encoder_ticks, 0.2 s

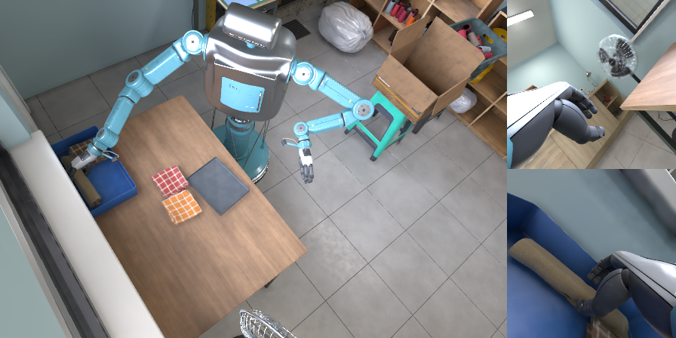R joints 55 45 -43 51 7 -38 65, 666 -579 41, 29 -24 -93, 72 -58 37, 45, tips 15 17 124, 21 77 125, 4 77 125. L joints 46 80 -88 139 -35 -88 114, 426 379 114, 59 26 -77, -70 -31 -64, 28, tips 15 -25 125, 21 -68 125, 4 -68 125. Torso joints 256. Base. Camera 1244 135 1505, -50 0 -87, -23 97 13
2673,2559,1553,2624,2132,1611,2789,45,15,17,124,21,77,125,4,77,125,2569,2959,1042,3627,1653,1052,3349,28,15,-25,125,21,-68,125,4,-68,125,256,0,0,2048

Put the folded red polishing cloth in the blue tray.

2673,2579,1559,2669,2152,1579,2774,46,15,16,124,21,76,125,4,78,125,2569,2959,1042,3626,1653,1052,3349,28,15,-25,125,21,-68,125,4,-68,125,256,0,0,2048
